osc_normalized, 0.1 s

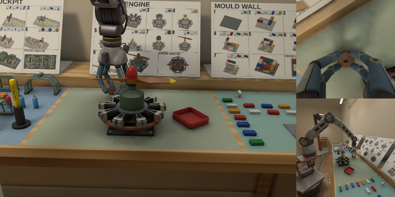R 773 394 37, 1 1 -100, 46 -89 0, 21, tips 19 -18 146, 18 19 146, -18 20 146, -18 -19 146. Base. Camera 390 -319 355, 55 74 -40, 81 -59 2

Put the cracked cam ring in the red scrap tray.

[0.000, 0.001, 0.049, 0.000, 0.000, 0.000, 0.90, 0.000, 0.000, 0.000, 0.000, 0.000, 0.000, 0.000, 0.000, 0.000, 0.000, 0.000, 0.000, 0.000, 0.000, 0.000]
